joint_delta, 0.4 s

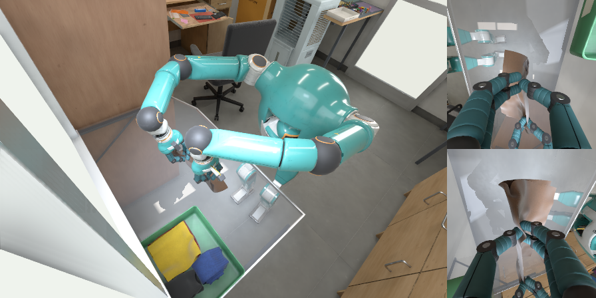R joints 112 58 -75 75 117 -100 -138, 530 -162 907, -36 18 -92, -93 -8 35, 0, tips 0 -6 146, 12 6 148, -12 4 147. L joints 135 29 -97 62 -54 91 52, 528 -26 936, -22 2 -98, 97 -8 -22, 0, tips 0 5 142, 12 -8 145, -12 -7 145. Torso joints 380. Base. Camera 814 227 1574, -50 -38 -78, -71 69 12

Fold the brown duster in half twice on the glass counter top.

R524521497552498504551500t500525485i500479489m500480489 L517520504538502497520500t500486493i500515493m500513494
